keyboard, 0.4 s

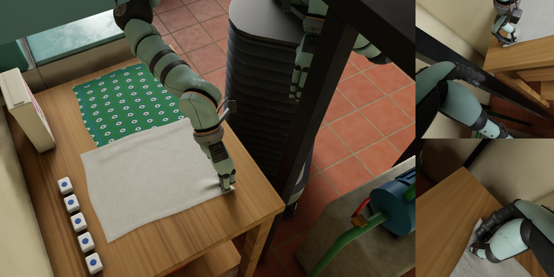R 36 770 414, 0 100 0, 41 0 -91, 11, tips 13 28 104, 17 52 105, 4 53 105. L 207 638 595, 0 100 0, 28 0 96, 81, tips 13 10 103, 18 -89 104, 3 -89 105. Camera 783, 0 83 56, 100 0 0

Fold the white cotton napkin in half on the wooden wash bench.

R> x11 thumb 0 6 0 index 0 -6 0 middle 0 -6 0
